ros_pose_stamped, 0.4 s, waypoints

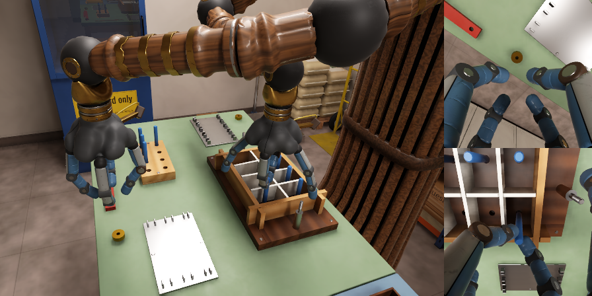R 471 158 972, 0 0 -100, 71 71 0, 6, tips 0 -12 179, 114 0 177, 0 13 179, -115 0 177. L 842 126 1007, -1 0 -100, -99 13 1, 41, tips 0 30 179, 31 0 179, 0 -30 179, -31 0 179. Base. Camera 829 722 1475, -32 -78 -53, -94 35 5
right_pose: {position: {x: 0.4712, y: 0.1584, z: 0.9722}, orientation: {x: -0.383, y: -0.924, z: 0.001, w: 0.001}}
right_gripper: {position: 0.0057}
right_thumb: {thumb_x: 0.0000, thumb_y: -0.0122, thumb_z: 0.1787}
right_index: {index_x: 0.1143, index_y: 0.0001, index_z: 0.1774}
right_middle: {middle_x: 0.0001, middle_y: 0.0131, middle_z: 0.1786}
right_ring: {ring_x: -0.1146, ring_y: -0.0002, ring_z: 0.1775}
left_pose: {position: {x: 0.8421, y: 0.1262, z: 1.0067}, orientation: {x: 0.661, y: -0.751, z: -0.003, w: 0.003}}
left_gripper: {position: 0.0414}
left_thumb: {thumb_x: 0.0000, thumb_y: 0.0305, thumb_z: 0.1791}
left_index: {index_x: 0.0307, index_y: 0.0000, index_z: 0.1790}
left_middle: {middle_x: 0.0000, middle_y: -0.0305, middle_z: 0.1788}
left_ring: {ring_x: -0.0308, ring_y: 0.0002, ring_z: 0.1787}
base: {forward: 0.0000, left: 0.0000, turn_left: 0.000}

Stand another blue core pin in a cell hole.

right_pose: {position: {x: 0.4713, y: 0.1584, z: 0.9585}, orientation: {x: -0.383, y: -0.924, z: 0.000, w: 0.001}}
right_gripper: {position: 0.0000}
right_thumb: {thumb_x: 0.0000, thumb_y: 0.0027, thumb_z: 0.1700}
right_index: {index_x: 0.1147, index_y: 0.0001, index_z: 0.1772}
right_middle: {middle_x: 0.0001, middle_y: -0.0081, middle_z: 0.1654}
right_ring: {ring_x: -0.1148, ring_y: -0.0002, ring_z: 0.1773}
left_gripper: {position: 0.0413}
left_index: {index_x: 0.0311, index_y: 0.0000, index_z: 0.1791}
left_middle: {middle_x: 0.0000, middle_y: -0.0306, middle_z: 0.1793}
left_ring: {ring_x: -0.0303, ring_y: 0.0002, ring_z: 0.1790}
